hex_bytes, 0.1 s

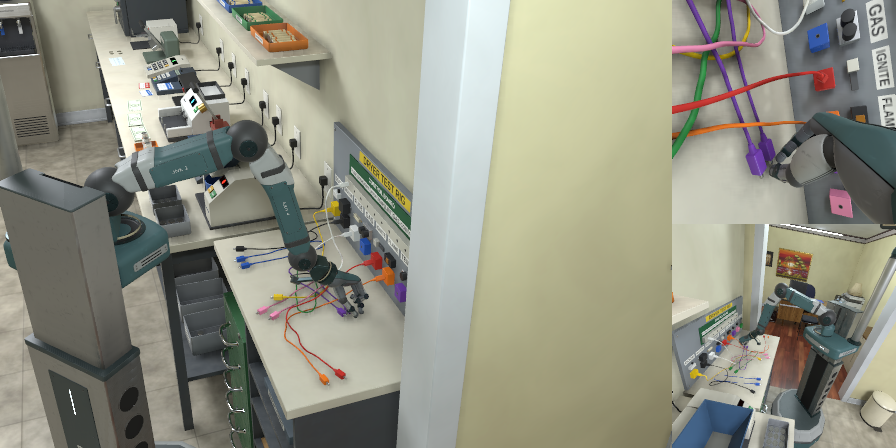R 64 1172 1571, 37 86 -36, 70 0 71, 0, tips 15 37 124, 16 58 126, 7 44 75. Base. Camera 2007, 0 50 87, 100 0 0

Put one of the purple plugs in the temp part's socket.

7FF7FF7F7800800800FFF8027D18007FA81C802800800800800800800
